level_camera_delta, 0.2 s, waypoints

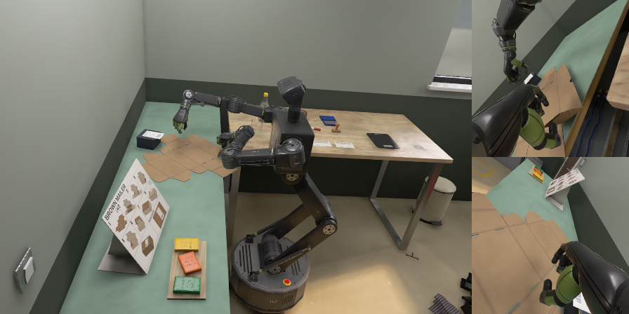R -233 1006 1983, -1 100 0, -29 0 -96, 21, tips 16 21 106, 17 72 108, 6 43 74, -10 40 66, -21 39 60. L 14 1061 1930, -29 95 8, 80 29 -52, 22, tips 16 -21 106, 17 -73 108, 6 -44 74, -10 -40 66, -22 -39 60. Base. Camera 1130, 5 50 86, 100 -9 0

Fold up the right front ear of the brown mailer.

R500500500500500500501t500500501i500500500m500500500r500500500l499500500 L498522502500500500493t500497499i500503499m500500499r501500500l501500500 B500500500
